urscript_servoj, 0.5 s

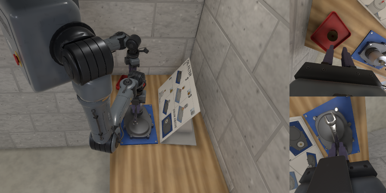R joints 1 4 -40 96 13 -94 158, 363 -41 969, 2 -4 -100, -76 65 -4, 12. L joints 17 -3 8 76 -61 -96 -141, 501 199 993, 0 0 -100, -26 -97 0, 28. Torso joints 760. Base. Camera -155 -711 1879, 47 55 -69, 80 -59 7
servoj([0.0106, 0.0644, -0.6955, 1.6670, 0.2204, -1.6444, 2.7576]) # right
rq_move(222) # right
servoj([0.2998, -0.0578, 0.1454, 1.3349, -1.0608, -1.6831, -2.4685]) # left
rq_move(179) # left
set_torso([0.760])
set_base([0.000, 0.000, 0.0000])

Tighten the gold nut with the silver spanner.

servoj([0.0623, 0.0174, -0.8873, 1.6022, 0.7451, -1.6714, 2.8103]) # right
rq_move(254) # right
set_base([0.000, 0.000, 0.0005])
